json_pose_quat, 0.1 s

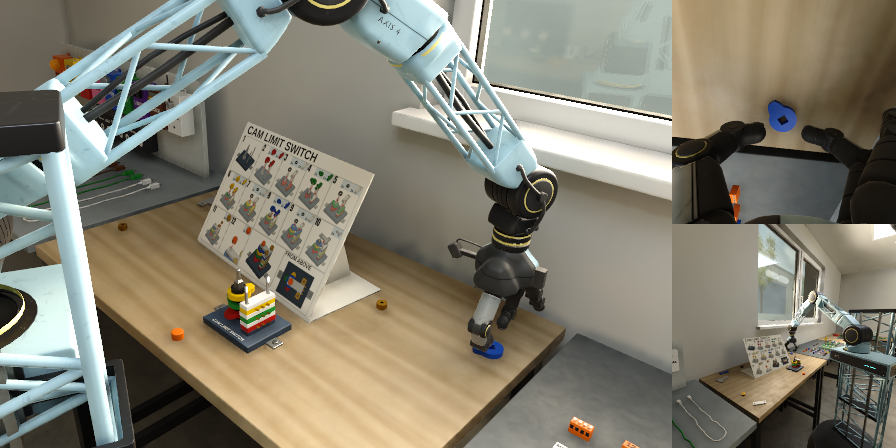R 42 -765 37, 0 0 -100, 47 -88 0, 44, tips 0 -35 158, 30 124 157, 0 32 160, -30 125 157. Camera -610 -166 636, 83 -37 -43, -39 -92 3
{"arm": {"position": [0.042, -0.765, 0.037], "rotation": [0.001, 0.970, 0.244, 0.000], "gripper": 0.044, "thumb": [0.000, -0.035, 0.158], "index": [0.030, 0.124, 0.157], "middle": [0.000, 0.032, 0.160], "ring": [-0.030, 0.125, 0.157]}}

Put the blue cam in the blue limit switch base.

{"arm": {"position": [0.044, -0.765, 0.020], "rotation": [0.001, 0.971, 0.240, 0.000], "gripper": 0.043, "thumb": [0.000, -0.034, 0.159], "index": [0.030, 0.124, 0.158]}}
